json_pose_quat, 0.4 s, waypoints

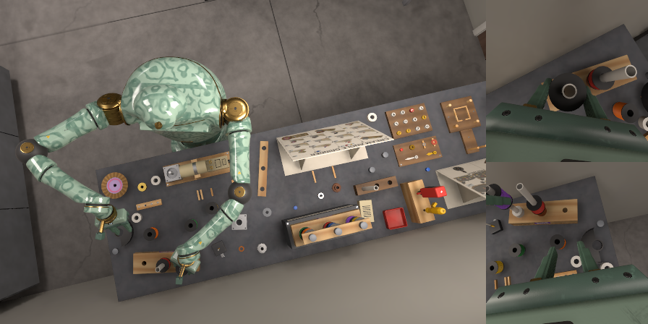R 568 -201 202, 52 14 -85, 26 -96 0, 40. L 725 37 133, 47 -24 -85, -45 -89 0, 57. Base. Camera 420 274 1405, -12 0 -99, -3 100 1
{"right": {"position": [0.568, -0.201, 0.202], "rotation": [0.038, -0.952, -0.127, -0.276], "gripper": 0.040}, "left": {"position": [0.725, 0.037, 0.133], "rotation": [0.064, 0.935, -0.223, 0.269], "gripper": 0.057}, "base": [0.000, 0.000, 0.000]}

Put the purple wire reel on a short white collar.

{"left": {"position": [0.725, 0.037, 0.079], "rotation": [0.068, 0.935, -0.222, 0.270], "gripper": 0.047}}
